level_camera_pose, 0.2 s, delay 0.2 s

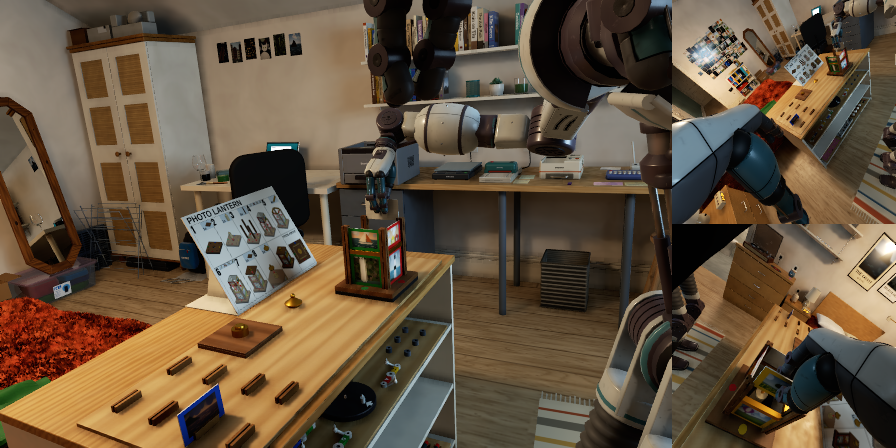R 102 335 1428, -5 100 -8, -52 -9 -85, 0, tips 21 49 152, 34 65 154, 9 66 154. L 95 -4 292, 0 100 0, 59 0 -81, 119, tips 22 14 152, 30 -130 154, 6 -130 154. Base. Camera 568, -2 25 97, 100 8 0
R525584607495600492448491415000t500500500i500500500m500500500 L524499323500600500559500419119t500500500i500500500m500500500 B500500500

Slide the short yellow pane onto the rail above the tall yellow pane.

R525590607495600492447490416000t501519493i497490496m498490495
